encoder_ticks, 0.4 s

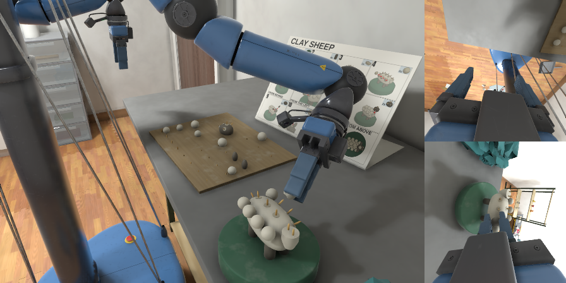R joints 32 30 42 -44 -100 31, 348 -564 122, -69 -36 -62, -53 -33 78, 20. L joints 0 -40 142 0 -106 0, 177 216 201, -7 0 -100, 0 -100 0, 94. Torso joints 831. Base. Camera 59 -916 454, 32 82 -47, 92 -38 -4
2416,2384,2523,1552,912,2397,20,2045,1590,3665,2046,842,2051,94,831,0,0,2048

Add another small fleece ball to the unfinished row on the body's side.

2425,2363,2545,1553,920,2391,0,2045,1591,3665,2046,841,2051,94,831,0,0,2048
